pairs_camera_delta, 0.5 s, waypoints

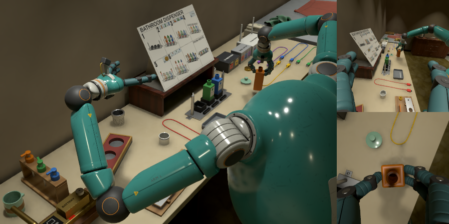R 448 -200 1859, 8 60 79, 97 12 -20, 37, tips 0 -27 145, 12 27 146, -12 27 146. L -109 -126 1202, 58 -38 72, 82 27 -51, 126, tips 0 75 145, 12 -74 147, -12 -74 147. Base. Camera 969, 0 -84 -54

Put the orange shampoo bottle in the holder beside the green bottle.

R: position x=-85 y=+14 z=-160 rotation rx=-0.2 ry=+5.2 rz=+3.5 grip=-15 thumb thumb_x=+0 thumb_y=+15 thumb_z=-4 index index_x=+0 index_y=-12 index_z=-3 middle middle_x=+0 middle_y=-12 middle_z=-3 | L: position x=+0 y=+0 z=+0 | base forward=+0 left=+0 turn_left=+0.0
